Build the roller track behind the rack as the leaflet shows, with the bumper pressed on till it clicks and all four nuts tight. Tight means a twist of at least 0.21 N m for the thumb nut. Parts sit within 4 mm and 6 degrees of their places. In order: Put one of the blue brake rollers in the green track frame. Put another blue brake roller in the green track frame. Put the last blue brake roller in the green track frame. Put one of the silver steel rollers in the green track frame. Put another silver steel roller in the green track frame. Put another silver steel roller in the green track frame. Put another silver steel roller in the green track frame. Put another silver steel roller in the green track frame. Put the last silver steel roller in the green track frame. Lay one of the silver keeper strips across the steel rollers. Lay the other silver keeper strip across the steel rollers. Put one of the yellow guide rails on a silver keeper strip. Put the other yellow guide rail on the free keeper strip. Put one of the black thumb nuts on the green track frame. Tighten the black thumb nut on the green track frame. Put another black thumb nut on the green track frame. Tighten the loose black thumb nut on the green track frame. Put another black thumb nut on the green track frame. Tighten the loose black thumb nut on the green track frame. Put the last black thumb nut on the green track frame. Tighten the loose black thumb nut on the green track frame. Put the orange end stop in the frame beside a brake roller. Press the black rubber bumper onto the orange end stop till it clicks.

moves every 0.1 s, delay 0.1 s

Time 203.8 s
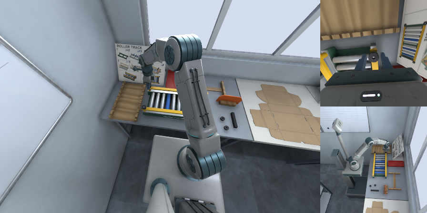C559 R480661392500600499505501600042e518553329

R500500500500445500500
R500500500500445500500e512503506
R500500500501445500500
R500500499500445500500
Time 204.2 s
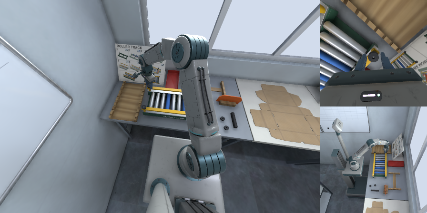C559 R481661392500600499432501573042e524554333

R501500500500445500500
R501500500500445500500
R500500500500449500500
R500500500500467500500
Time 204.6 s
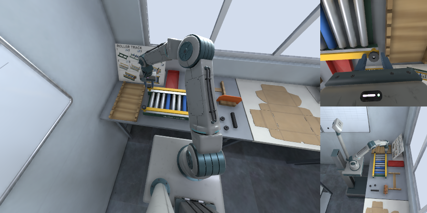C559 R481661392501600499400501502042e530557336

hold
hold
R500500499500500500460
R500500500500500500460
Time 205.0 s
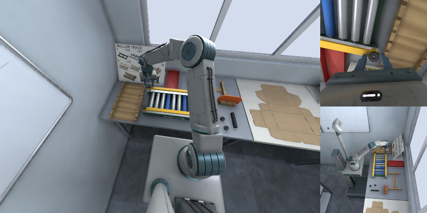C559 R481661392501600499402500483042e533558337

R500500500500500500460
hold
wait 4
R500500500500523500500
R500500500500545500500
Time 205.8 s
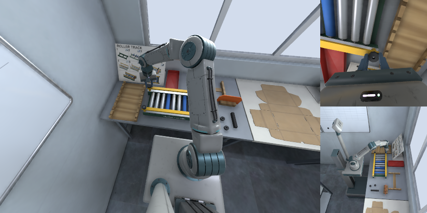C559 R481661392501600499402500482030e533558337

R500500500500554500500
R500500500500555500500
R500500500500555500500
R500500500500555500500
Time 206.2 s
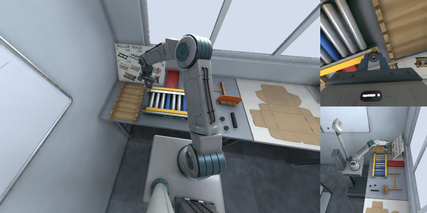C559 R480661392500600499409501542029e527555334

R500500500500555500500
R500500500500555500500
R500500500500555500500
R500500500500555500500
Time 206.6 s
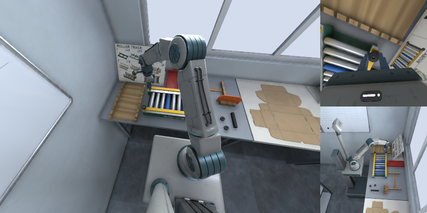C559 R480661392500600499476501597029e521553331

R500500500500555500500
R500500500500555500500
R500500500500555500500
R500500500500555500500
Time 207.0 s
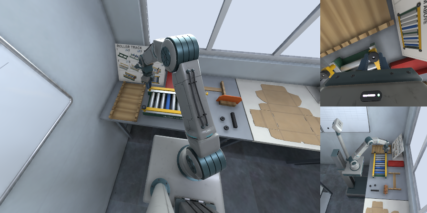C559 R480661392500600499553501585029e514552328

R500500500500555500500
R500500500500555500500e480501491
R500500500500555500500
R500500500500555500500
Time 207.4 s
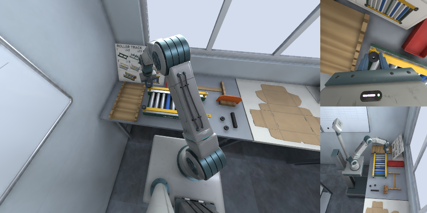C559 R480661392500600500598500522029e507552324

R500500500500555500500
R500500500500555500500
R500500500500555500500
R500500500500555500500
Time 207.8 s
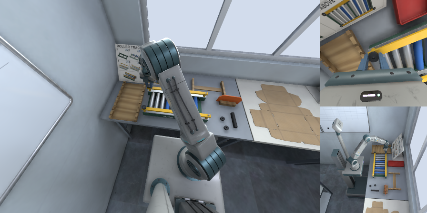C559 R481661392500600500584499445029e500554321

R500500500500555500500
R500500500500555500500
R500500500500555500500
R500500500500555500500
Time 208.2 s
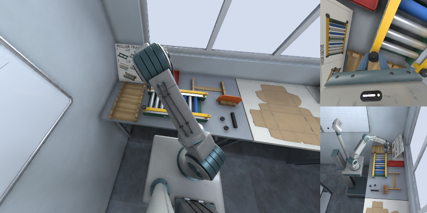C559 R481661392501600499519499402029e494556319

R500500500500555500500
R500500499500552500515
R500500499500533500513e488507495
R501500500500513500500
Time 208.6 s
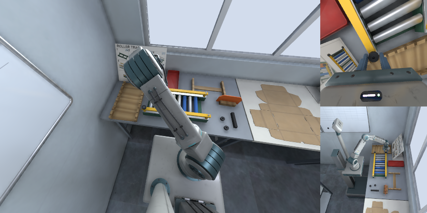C559 R480661392500600500445500417044e487559316

hold
R500500500500496500500
R500500500500477500500
R500500500500457500500
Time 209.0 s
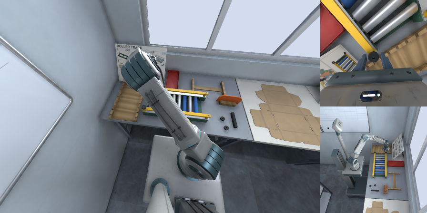C559 R480661392500600499437500423042e486559315

R501499500500447500500
R501500500500445500500
R500500500500445500500
R500500500500445500500
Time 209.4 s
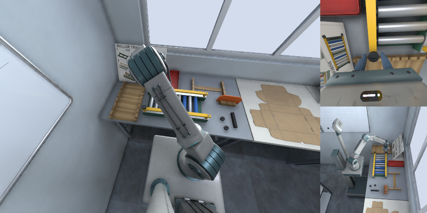C559 R480661392500600499500499400042e492556318

R500499500500445500500
R500499500500445500500
R500500500500445500500
R500500500500445500500
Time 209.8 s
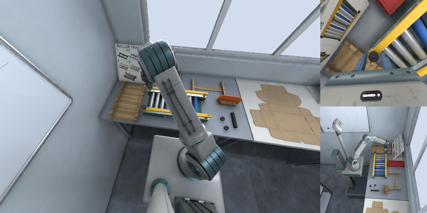C559 R480661392500600500565499424042e499554321

R501500500500445500500
R501500500500445500500
R501500500500445500500e513499506
R500500500500445500500
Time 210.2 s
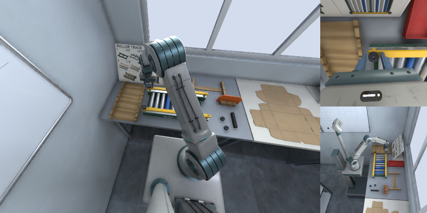C559 R481662392500600500600500503042e506553324

R500500499500445500500
R500499500500445500500
R500499500500445500500
R500500500500445500500
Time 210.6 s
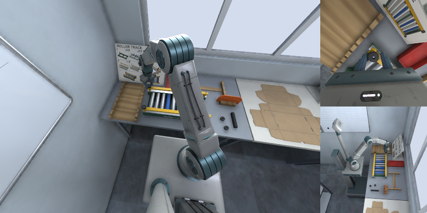C559 R480661392500600499568500574042e512552327

R501501500500446500500
R501500500500446500500
R500500500500445500500
R500500500500445500500
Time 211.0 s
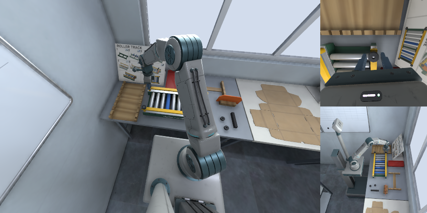C559 R481661392500600499505501600042e519553330

R500500500501445500500
R500500500501445500500
R500500499500445500500
R501500500500445500500
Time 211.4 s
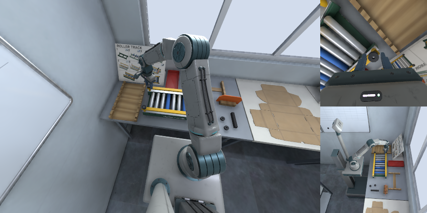C559 R480661392500600500425500566042e526555333

R501500500500445500500
R500500500500449500500
R500500500500467500500
hold
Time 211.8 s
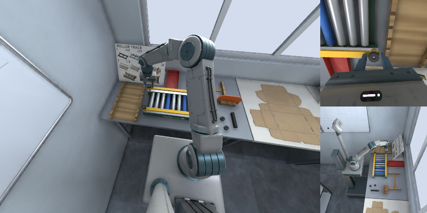C559 R480661392500600499400500494042e532558337

R500500499500498500500
R500500500500500500460
R500500500500500500460
R500500500500500500467
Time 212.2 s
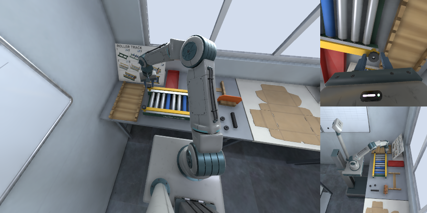C559 R480661392500600499402500482033e533558337

hold
hold
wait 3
R500500500500523500500
R500500500500545500500
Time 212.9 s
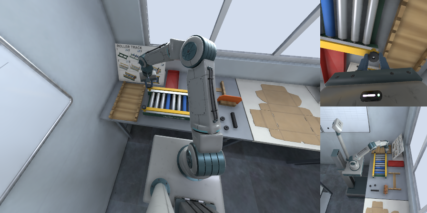C559 R480661392500600499402500482030e533558337

R500500500500555500500
R500500500500555500500
R500500500500555500500e481493490
R500500500500555500500
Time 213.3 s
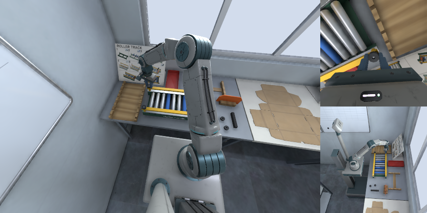C559 R480661392500600499414501551030e528556335

R500500500500555500500
R500500500500555500500
R500500500500555500500
R500500500500555500500
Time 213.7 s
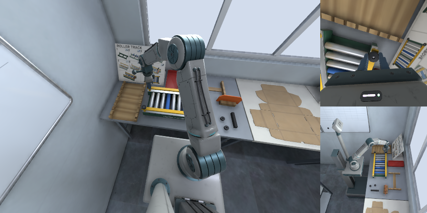C559 R480661392500600499486501599030e520553331

R500500500500555500500
R500500500500555500500
R500500500500555500500
R500500500500555500500
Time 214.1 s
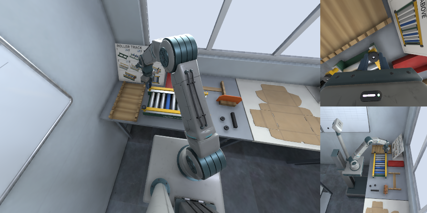C559 R480661392500600500561500579030e514552328

R500500500500555500500
R500500500500555500500
R500500500500555500500
R500500500500555500500
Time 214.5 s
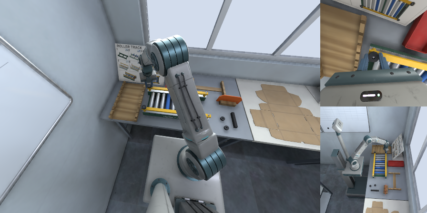C559 R481661392500600500599500512030e507552325

R500500500500555500500
R500500500500555500500
R500500500500555500500e481504492
R500500500500555500500
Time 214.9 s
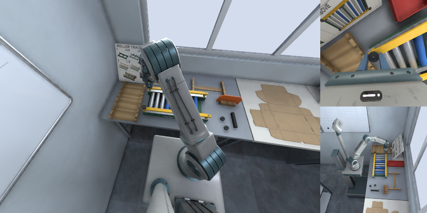C559 R481661392501600499584499445030e501553322

R500500500500555500500
R500500500500555500500
R500500500500555500500
R500500500500555500500
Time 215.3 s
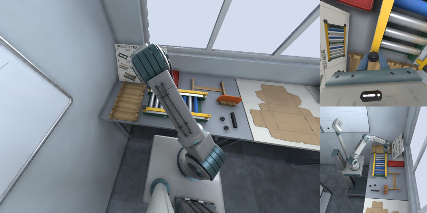C559 R481662392501600499519499402030e493556319

R500500500500555500500
R500500500500551500515
R500500500500533500512
R500501499500513500500
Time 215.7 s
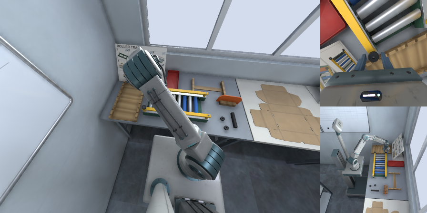C559 R481662392500600499439500421045e487559316

hold
R501500500500496500500
R500499500500477500500e504498502
R500499500500457500500
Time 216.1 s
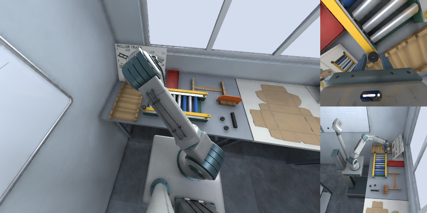C559 R480662392500600499437500423042e486559316

R500500500500447500500
R501500500500445500500
R501500500500445500500
R500499500500445500500
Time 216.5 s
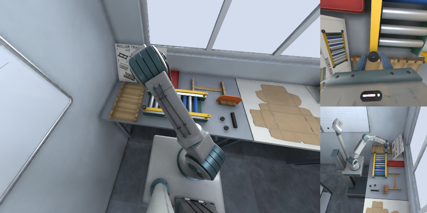C559 R480662392500600499511499401042e492557318

R500500500500445500500
R500499500500445500500
R501500500500445500500
R500500500500445500500
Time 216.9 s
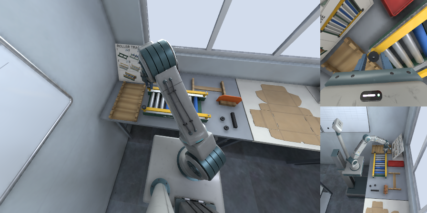C559 R480662392501600499579499438042e499554321

R500500500500445500500
R500499500500445500500
R501499500500445500500
R501500500500445500500
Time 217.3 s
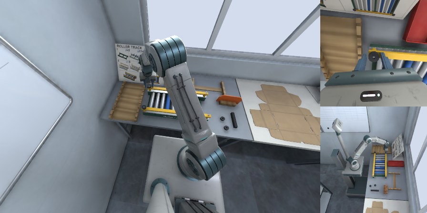C559 R480662392500600499600500503042e506553324

R500500500500446500500e513500506
R500500500500446500500
R500500500500445500500
R501500500500445500500
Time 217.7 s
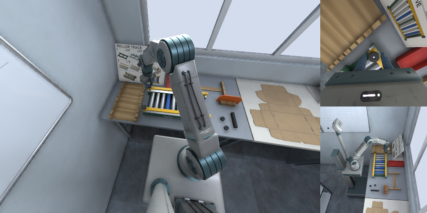C559 R481661392500600499560500580042e512552327

R500500500500445500500
R500500500500445500500
R500500500500445500500
R501500500500445500500
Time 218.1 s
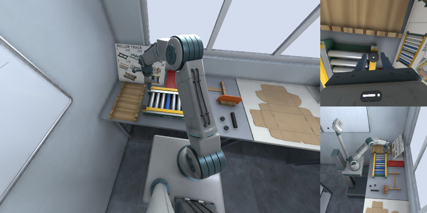C559 R480662392500600499495501600042e519553330

R500500500500445500500
R500500500500445500500
R501500500500445500500
R501500500500445500500
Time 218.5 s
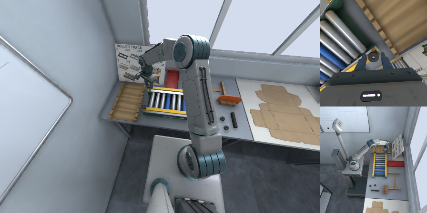C559 R480662392501600499419501558042e526555334

R500500500500445500500
R500500500500449500500
R500500500500467500500
hold
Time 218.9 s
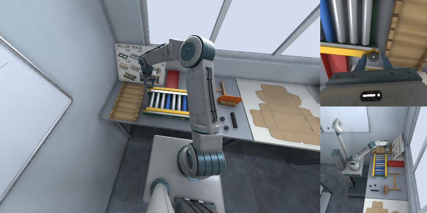C559 R481661392501600499401501487042e532558337

hold
R500500500500500501460
R500500500500500501460
R500500500500500500469
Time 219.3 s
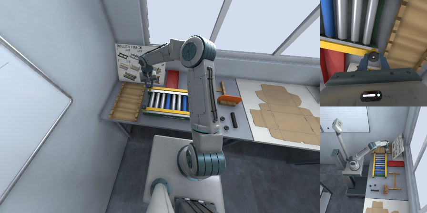C559 R480662392500600499402500482031e533559338

hold
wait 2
R500500500500522500500
R500500500500544500500
R500500500500554500500
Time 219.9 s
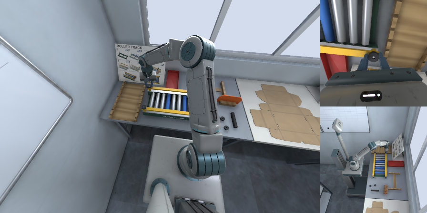C559 R480662392500600499400500493031e532558337

R500500500500554500500e481491490
R500500500500554500500
R500500500500554500500
R500500500500554500500
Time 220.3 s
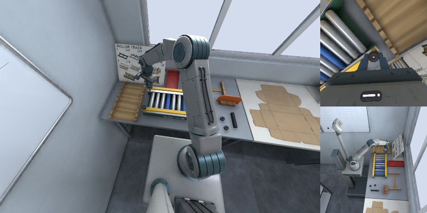C559 R481662392500600499431501573031e525555334

R500500500500554500500
R500500500500554499500
R500500500500554500500
R500500500500554500500
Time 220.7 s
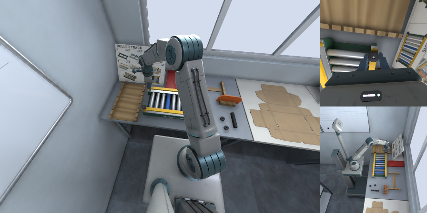C559 R481662392500600499502501600031e519553330

R500500500500554500500
R500500500500554500500
R500500500500554500500
R500500500500554500500
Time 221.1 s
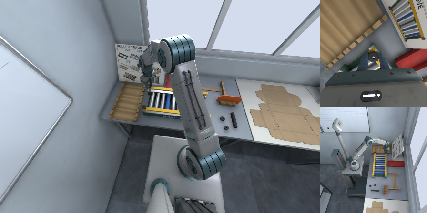C559 R481662392500600500565500576031e512552327

R500500500500551500500
R500500500500533500500
hold
hold
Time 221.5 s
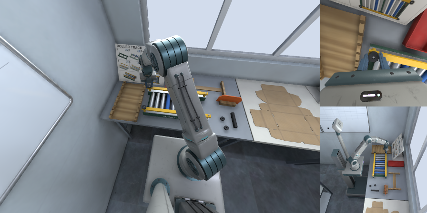C559 R481662392501600500598499518031e507553325

hold
R500500500500508500500
R500500500500516500500
R500500500500520500500
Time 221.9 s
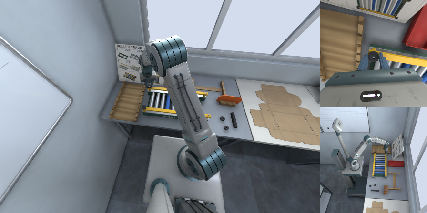C559 R481662392501600500599499510031e506553324

R500500500500520500500
R500500500500520500500
R500500500500520500500
R500500500500520500500
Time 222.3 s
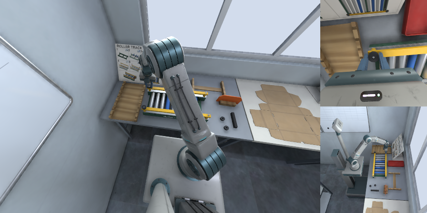C559 R481662392501600500598499481031e504553323

R500500500500519500500
R500500500500519500500
R500500500500520501500
R500500500500520501500
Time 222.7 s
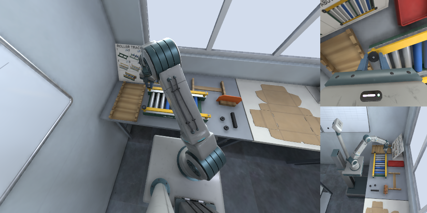C559 R481662392501600499591499458031e502553322

R500500500500520500500
R500500500500520500500
R500500500500520500500
R500500500500515500500
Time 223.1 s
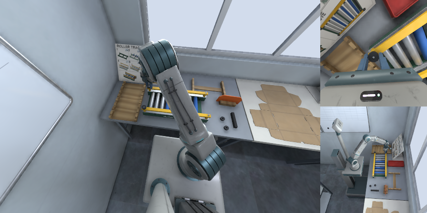C559 R481662392501600499573499431031e499554321

R500500500500510500500e494502497
R500500500500508500500
R500500500500498500500
hold
